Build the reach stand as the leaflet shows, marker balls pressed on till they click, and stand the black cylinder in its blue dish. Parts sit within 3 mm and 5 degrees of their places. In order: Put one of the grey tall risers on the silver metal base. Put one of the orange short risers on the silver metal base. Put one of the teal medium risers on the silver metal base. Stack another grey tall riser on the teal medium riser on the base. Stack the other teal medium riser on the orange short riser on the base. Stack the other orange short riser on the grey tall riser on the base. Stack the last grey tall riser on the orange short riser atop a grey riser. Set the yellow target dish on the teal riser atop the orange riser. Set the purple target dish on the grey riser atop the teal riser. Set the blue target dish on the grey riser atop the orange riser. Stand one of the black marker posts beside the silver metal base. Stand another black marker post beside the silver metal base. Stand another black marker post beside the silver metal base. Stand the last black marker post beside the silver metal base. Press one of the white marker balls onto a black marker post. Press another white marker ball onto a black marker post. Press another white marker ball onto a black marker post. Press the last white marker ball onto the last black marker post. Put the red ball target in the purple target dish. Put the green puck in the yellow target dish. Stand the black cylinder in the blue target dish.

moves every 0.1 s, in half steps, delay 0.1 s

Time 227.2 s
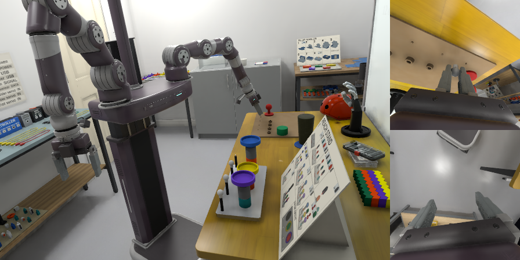C522 R398599430500600500600500500094e402474447 L585646643540592499504500600020e535532622

L455486400498506501500
Re499500502 L455486400498508499500e511462461
L455486400500508500500
L457486401500506500500
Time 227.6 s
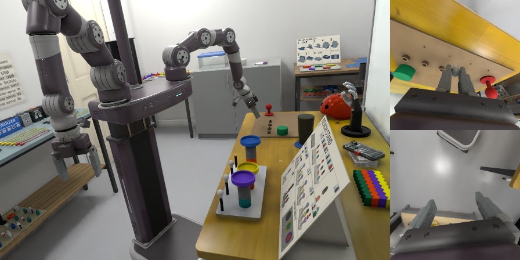C522 R398599430500600500600500500094e402474447 L576642622539592497509500600020e538522613

L459486401498506499500
L459486401498506501500
L459486401498506501500
L459486401498506499500
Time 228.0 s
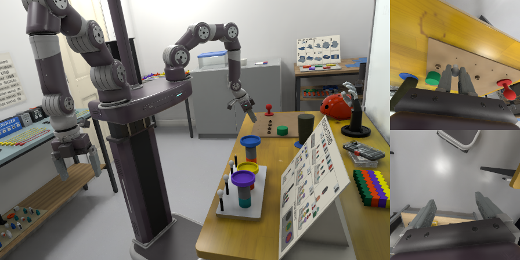C522 R398599430500600500600500500094e402474447 L566639600539592495513500599020e540516601

L459486401498508499500
L459486401500508500500
L459486401498506499500
L459486401498506499500
